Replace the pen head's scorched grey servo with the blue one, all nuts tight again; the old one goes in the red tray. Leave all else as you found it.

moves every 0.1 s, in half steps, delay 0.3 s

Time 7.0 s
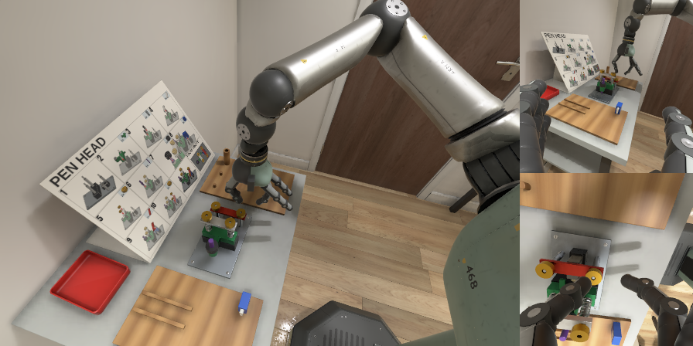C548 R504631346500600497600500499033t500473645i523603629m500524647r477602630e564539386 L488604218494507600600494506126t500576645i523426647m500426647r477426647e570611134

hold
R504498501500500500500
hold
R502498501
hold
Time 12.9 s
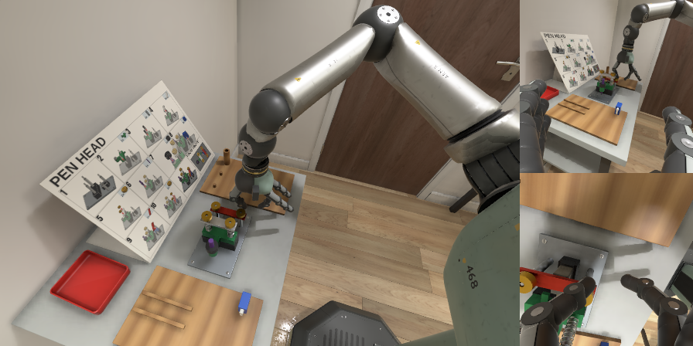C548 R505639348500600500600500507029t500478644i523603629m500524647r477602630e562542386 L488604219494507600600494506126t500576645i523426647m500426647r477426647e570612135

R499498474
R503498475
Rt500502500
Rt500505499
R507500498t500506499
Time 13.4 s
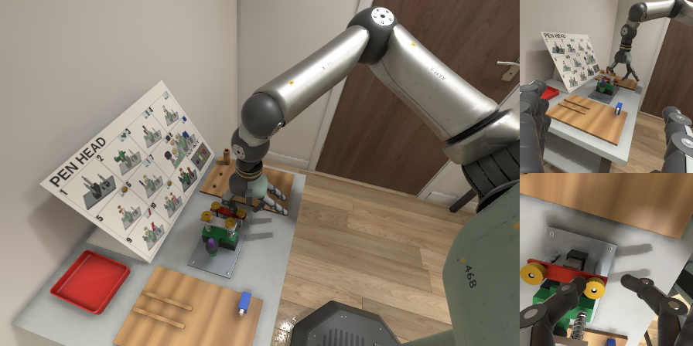C548 R502639344500600500600500507040t500467646i523603629m500524647r477602630e559542383 L488604219494507600600493506126t500576645i523426647m500426647r477426647e570612135

Rt500508499
R508500495t500509499
R512502485t500510498
R519502479t500511498
R522500481t500513498
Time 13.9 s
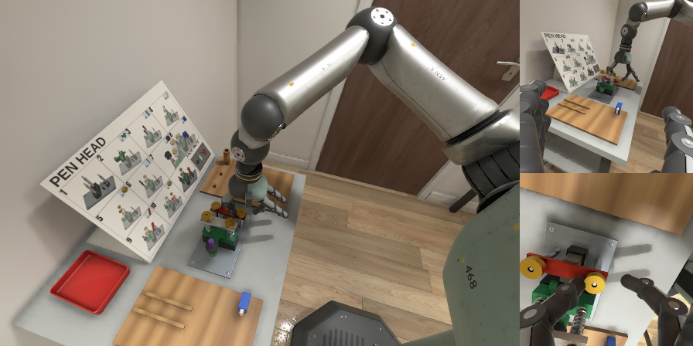C548 R502639343500600500600500507039t500467646i523603629m500524647r477602630e559542383 L488604219494507600600493506126t500576645i523426647m500426647r477426647e570612134

R526500488t500513497
R525500497t500513497
R524500505t500511497
R519500512
R516500515t500501500
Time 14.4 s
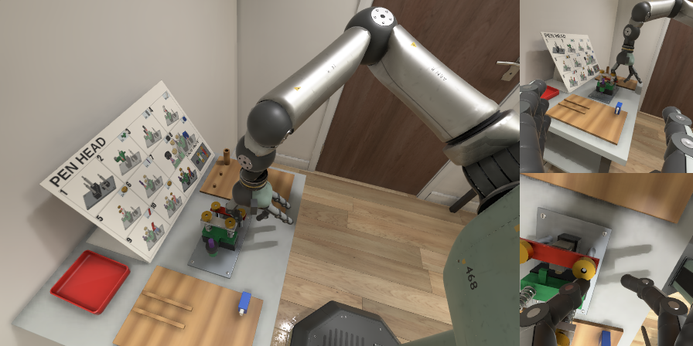C548 R506639339500600500600500507031t500475645i523603629m500524647r477602630e559542383 L488604218494507600600494506126t500576645i523426647m500426647r477426647e570612134

R513500518t500495501
R507500520t500493502
R502498524e509496505
R495498524t500493502
R490500522t500493502
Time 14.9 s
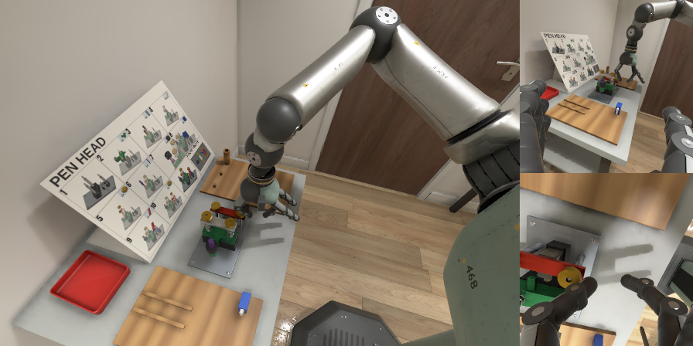C548 R509639342500600500600500507027t500479643i523603629m500524647r477602630e563542386 L488604219494507600600494506126t500576645i523426647m500426647r477426647e570612135

R486500520t500492502
R482500514t500491502
R481500506t500490502
R484500498
R486498491t500492501
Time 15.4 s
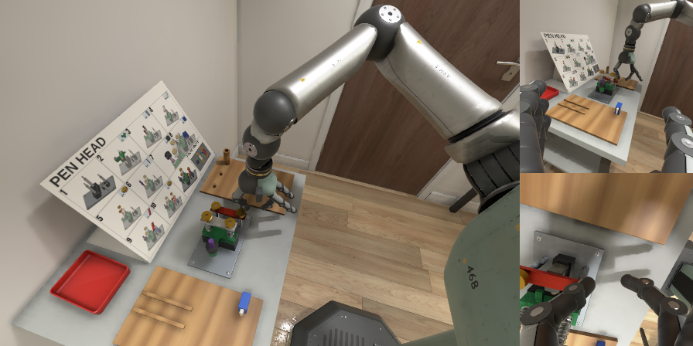C548 R507639348500600500600500507029t500477644i523603629m500524647r477602630e564542387 L488604219494507600600494506126t500576645i523426647m500426647r477426647e570612134

R489498483
R491498477
R497498475t500499500
R504498474t500502500
R510498474t500504500
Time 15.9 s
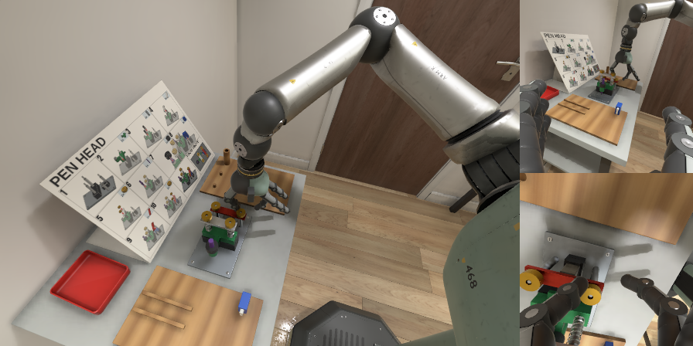C548 R503639346500600500600500506039t500468646i523603629m500524647r477602630e560542384 L488604219494507600600494506126t500576645i523426647m500426647r477426647e570612135

R516498476t500506499
R520500482t500508499
R522500487t500510498
R524500494t500511498
R523500502t500512498
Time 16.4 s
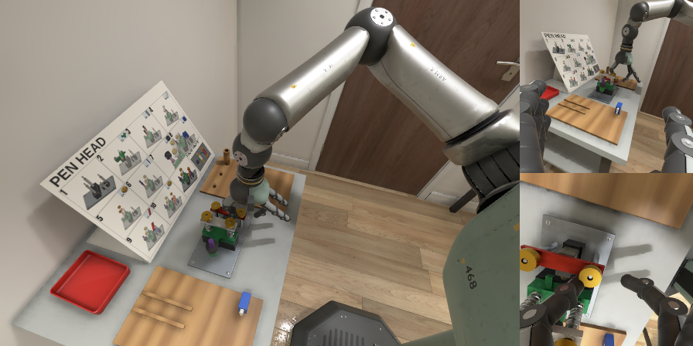C548 R504639340500600500600500507041t500466646i523603629m500524647r477602630e559542382 L488604218494507600600494506126t500576645i523426647m500426647r477426647e570612134

R522500510t500511498
R518500515
R511500521
R506500524
R501498526t500499500
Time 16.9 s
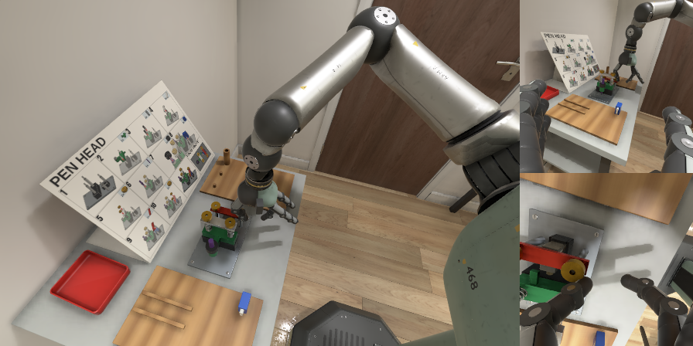C548 R509639340500600500600500507029t500478644i523603629m500524647r477602630e561542385 L488604219494507600600494506126t500576645i523426647m500426647r477426647e570612134

R497498525t500498500
R491498522t500496501e502496501
R487500517t500494501e497498497
R487498512t500494502e494498493
R485498507t500492502
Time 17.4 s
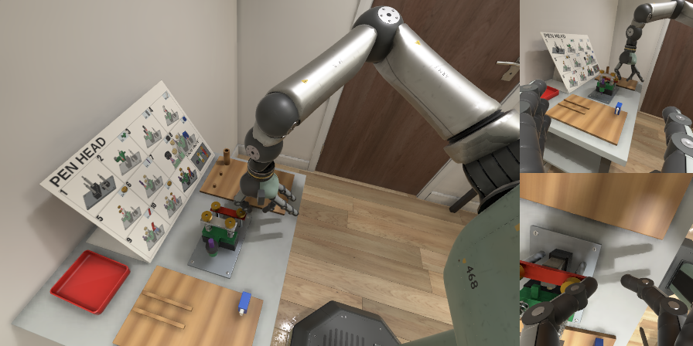C548 R509639346500600500600500507026t500480643i523603629m500524647r477602630e564543387 L488604219494507600600494506126t500576645i523426647m500426647r477426647e570612134

R483498500t500492502
R484500492t500491502
R489500485t500492502
R493500478t500493501
R498498471t500495501
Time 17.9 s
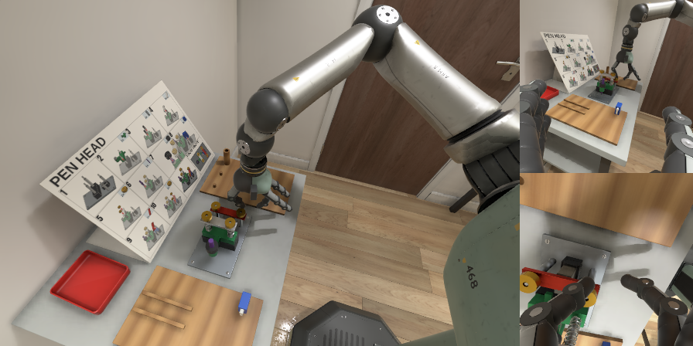C548 R504639348500600500600500507031t500476644i523603629m500524647r477602630e562542385 L488604219494507600600494506126t500576645i523426647m500426647r477426647e570612135

R503498475
Rt500502500
R507500494t500505499
Rt500507499
Rt500508499
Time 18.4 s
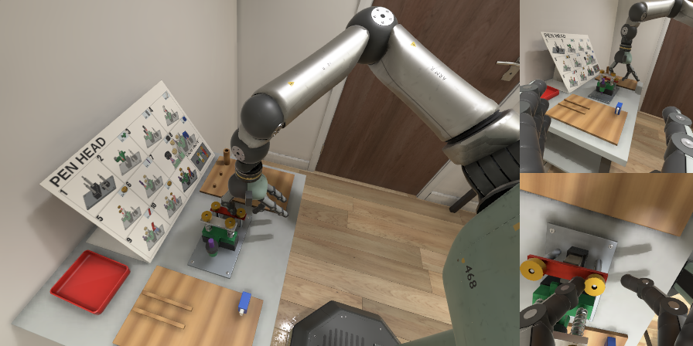C548 R502639344500600500600500507040t500466646i523603629m500524647r477602630e559542383 L488604218494507600600494506126t500576645i523426647m500426647r477426647e570612134

Rt500509498
R508500497t500510498
R513500488t500511498
R518500481t500512498
R522500481t500513497
R527500485t500514497
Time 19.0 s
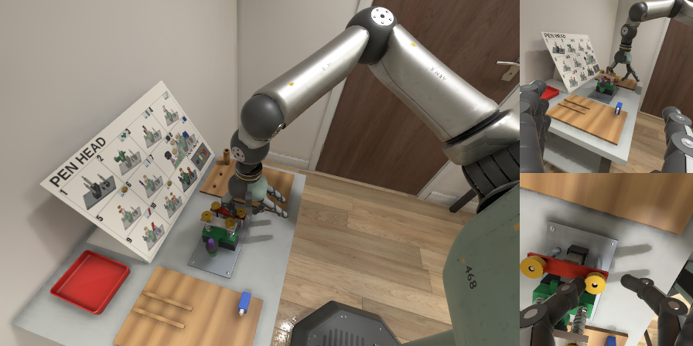C548 R502639343500600500600500507039t500468646i523603629m500524647r477602630e559542383 L488604219494507600600493506126t500576645i523426647m500426647r477426647e570612134

R528500494t500514497
R525500503t500512497
R520500510
R517500513t500503499
R511500517t500495501
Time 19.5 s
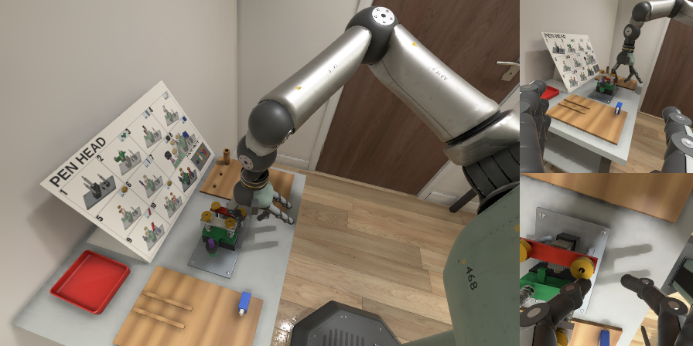C548 R507639339500600500600500507029t500477644i523603629m500524647r477602630e560542383 L488604218494506600600494506126t500576645i523426647m500426647r477426647e570612134

R507498520t500492502
R502498522
R497498525t500493502
R491500524t500493502
R486500520t500492502
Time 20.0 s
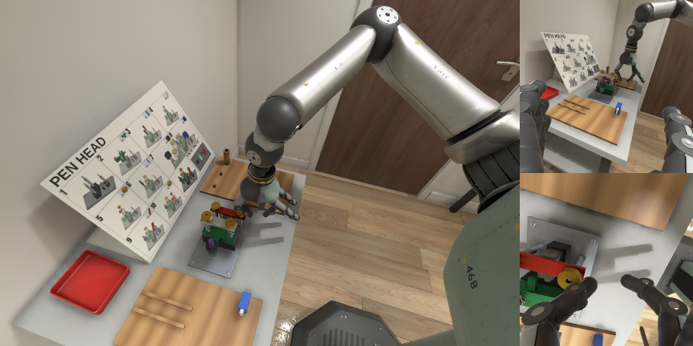C548 R510639343500600500600500507027t500479643i523603629m500524647r477602630e563542387 L488604219494507600600494506126t500576645i523426647m500426647r477426647e570612134

R484500515t500491502
R482500508t500491502
R484500498t500491502
R484498492t500492502
R489498485t500493501e485494484
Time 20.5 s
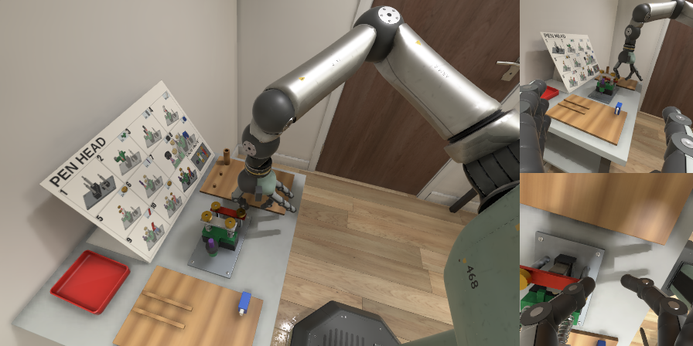C548 R507639348500600500600500507030t500477644i523603629m500524647r477602630e563543387 L488604219494507600600494506126t500576645i523426647m500426647r477426647e570612134

R493500480
R497498475t500498500
R502498473t500501500
R510500474t500504499
R516500476t500506499
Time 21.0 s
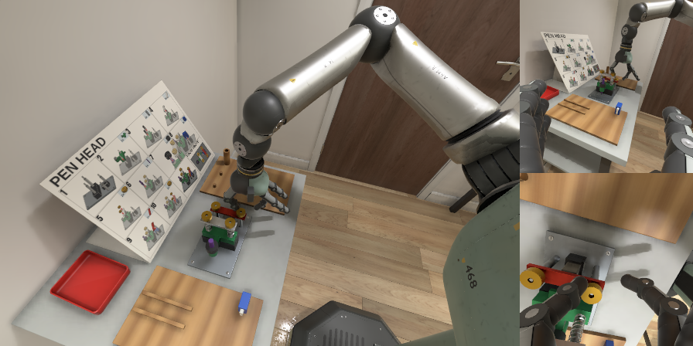C548 R503639346500600500600500506039t500467646i523603629m500524647r477602630e560542383 L488604219494507600600494506126t500576645i523426647m500426647r477426647e570612134

R519500479t500508499
R523500485t500510498
R524500494t500511498
R523500500t500511498
R521500508t500511498
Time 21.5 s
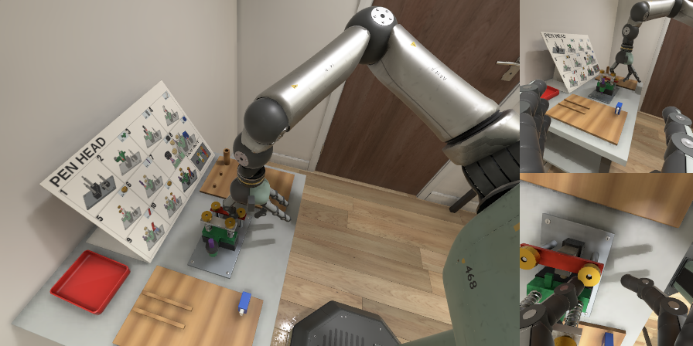C548 R504639340500600500600500507040t500466646i523603629m500524647r477602630e559542383 L488604218494507600600494506126t500576645i523426647m500426647r477426647e570612134

R518500515t500509498
R514498520
R509498523
R502500524t500499500
R495500524t500496501
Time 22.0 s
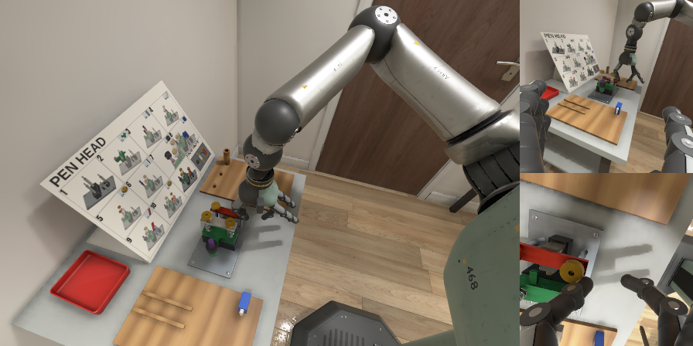C548 R509639340500600500600500507028t500478644i523603629m500524647r477602630e562542385 L488604219494507600600494506126t500576645i523426647m500426647r477426647e570612134

R492498521t500494502
R488498519t500492502
R485500516t500491502
R482500508t500491502
R483500500t500491502
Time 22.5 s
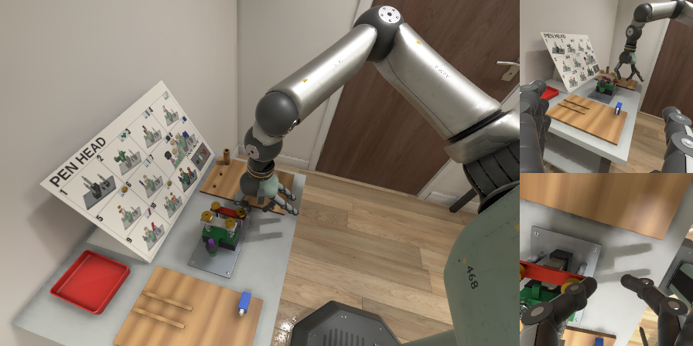C548 R508639346500600500600500507027t500480643i523603629m500524647r477602630e564542387 L488604219494507600600494506126t500576645i523426647m500426647r477426647e570612134

R484500492t500491502
R488498487
R493498480
R497498475
R501500475t500499500e488494487
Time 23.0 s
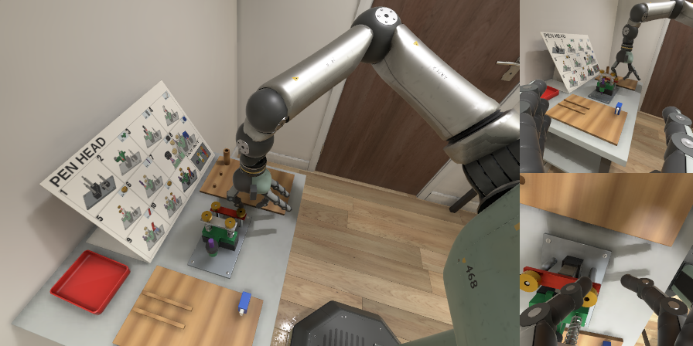C548 R504639348500600500600500507034t500472645i523603629m500524647r477602630e561543385 L488604219494507600600494506126t500576645i523426647m500426647r477426647e570612135

Rt500503500
Rt500505499
R505500498t500507499
Rt500508499
R508500490t500510498
